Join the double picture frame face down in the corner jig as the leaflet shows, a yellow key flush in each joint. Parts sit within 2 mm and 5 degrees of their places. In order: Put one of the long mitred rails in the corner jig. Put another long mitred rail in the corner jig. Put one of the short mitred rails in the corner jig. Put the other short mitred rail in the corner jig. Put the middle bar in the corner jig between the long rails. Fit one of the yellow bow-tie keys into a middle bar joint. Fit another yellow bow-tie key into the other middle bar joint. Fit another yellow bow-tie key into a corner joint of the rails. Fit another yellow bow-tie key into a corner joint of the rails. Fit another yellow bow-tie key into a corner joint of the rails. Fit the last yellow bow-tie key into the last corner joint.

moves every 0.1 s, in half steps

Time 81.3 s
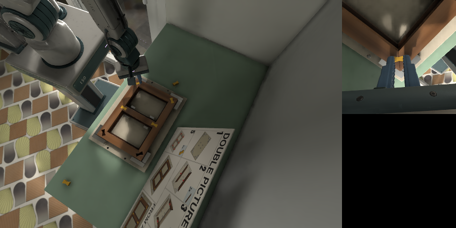C571 R466661341500600499403500475013e440519354

R500502500
R500508500
R500514500
R500514500
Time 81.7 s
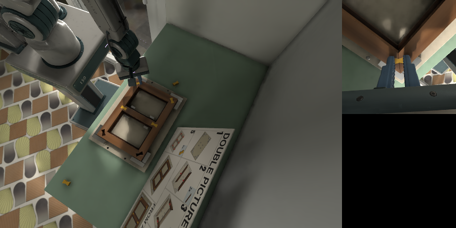C571 R466663341500600499403500475013e441520353

R500508500
hold
hold
R508492500500498500527
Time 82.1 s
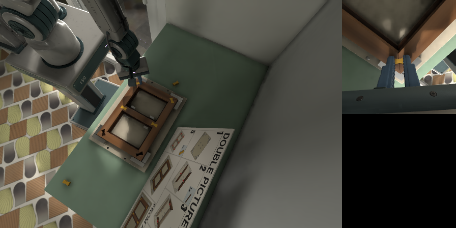C571 R466663341500600499403500475013e442520353

R521478502500496500500
R552478505500490500500
R585486507500484500500
R610494511500480500500
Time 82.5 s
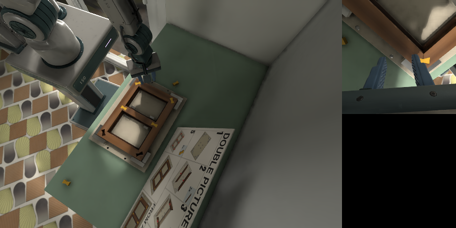C571 R477659342500600499405500468040e443520356

R620498512500478500500e549530502
R614500512500480500500
R600502509501482499500
R568510507501488499500
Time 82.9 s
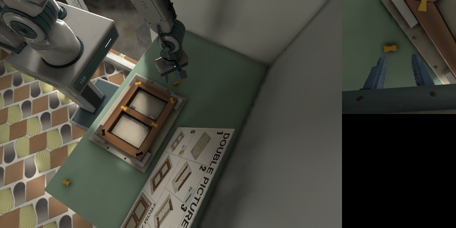C571 R503659344500600500412500453040e453527357

R535516502501494499500
R514512500
R503504500499500499500
hold
